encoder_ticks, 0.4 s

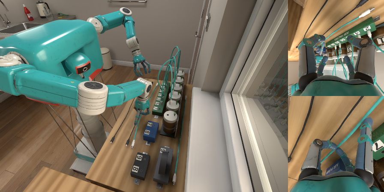R joints 81 14 -94 72 92 -68 81, 428 1 32, -9 1 -100, 99 -13 -9, 1, tips 0 -7 112, 81 0 120, 0 8 112, -81 0 120. L joints 43 89 -67 140 49 -39 -12, 364 266 142, 44 -39 -81, 11 92 -38, 72, tips 0 43 123, 43 0 123, 0 -43 123, -43 0 123. Torso joints 471. Base. Camera 628 -539 672, -24 72 -66, 96 29 -4
2973,2212,976,2869,3092,1279,2964,1,0,-7,112,81,0,120,0,8,112,-81,0,120,2542,3061,1288,3642,2604,1604,1908,72,0,43,123,43,0,123,0,-43,123,-43,0,123,471,0,0,2048

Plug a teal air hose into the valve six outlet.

2974,2212,977,2870,3093,1278,2966,0,0,2,106,85,0,117,0,-5,102,-77,0,121,2541,3061,1288,3643,2604,1604,1908,73,0,43,123,44,0,123,0,-42,124,-43,0,123,471,0,0,2048
